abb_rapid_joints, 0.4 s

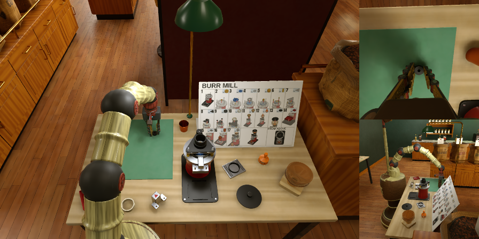R joints 34 35 28 69 0 47 -7, 595 -386 31, -1 0 -100, -45 -89 1, 26. Torso joints 144. Base. Camera -230 -119 1084, 59 -31 -75, -47 -88 -1
MoveAbsJ [34.3,35.2,28.1,69.3,-0.4,47.3,-7.0], vmax, fine, tool0;
g_MoveTo 26.2;
Set_torso [144.1];
Set_base [0.0,0.0,0.0];

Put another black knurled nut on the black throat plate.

MoveAbsJ [34.4,34.1,27.7,69.8,-0.4,48.5,-8.1], vmax, fine, tool0;
g_MoveTo 15.2;
